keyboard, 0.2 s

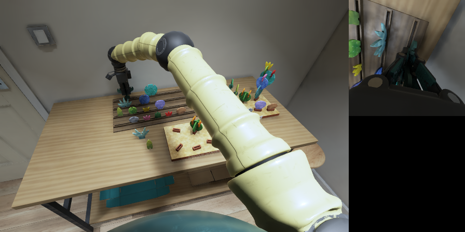R -293 626 827, 0 100 0, -25 0 97, 4. Base. Camera 700, 0 71 70, 100 0 0

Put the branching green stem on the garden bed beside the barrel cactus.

> d2 r23 s1 e1 x4
